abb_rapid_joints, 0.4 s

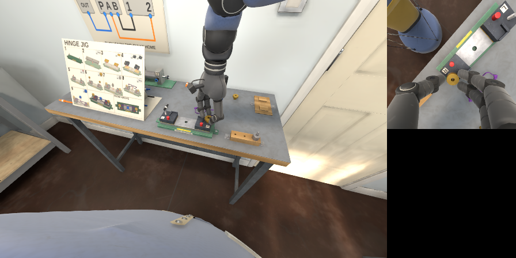R joints 126 12 -97 124 -69 29 160, 493 112 84, 1 1 -100, 70 72 1, 26, tips 0 -25 176, 15 23 178, -15 24 179. Torso joints 462. Base. Camera 128 27 426, 61 25 -75, 38 -93 0
MoveAbsJ [126.3,11.8,-97.0,124.3,-69.3,28.8,160.1], vmax, fine, tool0;
g_MoveTo 26.5;
Set_thumb [0.0,-25.3,176.5];
Set_index [15.2,23.1,177.7];
Set_middle [-15.2,24.3,178.7];
Set_torso [462.1];
Set_base [0.0,0.0,0.0];

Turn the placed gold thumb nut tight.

MoveAbsJ [126.4,11.9,-96.9,124.3,-69.3,29.0,159.5], vmax, fine, tool0;
g_MoveTo 31.7;
Set_thumb [0.0,-27.6,176.4];
Set_index [15.2,25.9,177.7];
Set_middle [-15.2,27.3,177.7];
